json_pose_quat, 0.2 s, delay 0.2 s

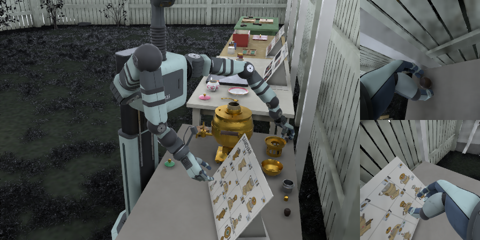R 473 -188 932, 36 73 -58, 70 -62 -35, 20, tips 12 17 104, 13 62 105, 5 37 62, -8 33 56. L 433 636 705, 0 0 -100, -42 -91 0, 44, tips 12 -11 105, 20 -68 106, 6 -67 105, -8 -34 56. Base. Camera 1010 -989 1611, -58 69 -44, 76 65 0
{"right": {"position": [0.473, -0.188, 0.932], "rotation": [0.322, -0.841, -0.292, -0.323], "gripper": 0.020, "thumb": [0.012, 0.017, 0.104], "index": [0.013, 0.062, 0.105], "middle": [0.005, 0.037, 0.062], "ring": [-0.008, 0.033, 0.056]}, "left": {"position": [0.433, 0.636, 0.705], "rotation": [0.000, 0.976, -0.218, -0.001], "gripper": 0.044, "thumb": [0.012, -0.011, 0.105], "index": [0.020, -0.068, 0.106], "middle": [0.006, -0.067, 0.105], "ring": [-0.008, -0.034, 0.056]}, "base": [0.000, 0.000, 0.000]}

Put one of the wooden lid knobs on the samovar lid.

{"left": {"gripper": 0.021, "thumb": [0.013, -0.022, 0.105], "index": [0.020, -0.058, 0.106], "middle": [0.006, -0.057, 0.105]}}
